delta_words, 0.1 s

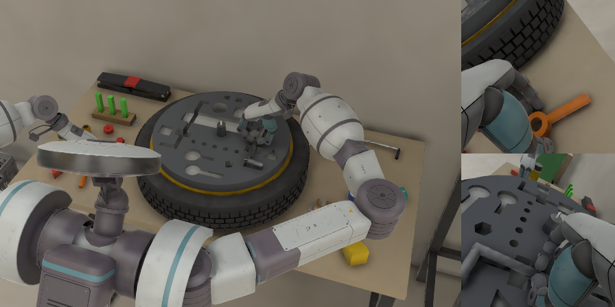R 82 1193 1280, -4 99 -11, -90 1 43, 0, tips 25 43 135, 28 71 137, 8 55 79. L -482 1338 1318, -1 100 -1, -99 -1 10, 52, tips 22 -22 153, 30 -94 155, 6 -94 155. Base. Camera 1359, 0 70 72, 100 0 0

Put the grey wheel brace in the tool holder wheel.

R up 1 open 1t500499500i500501500m500500500 L right 0 close 8t500496500i500505500m500505500
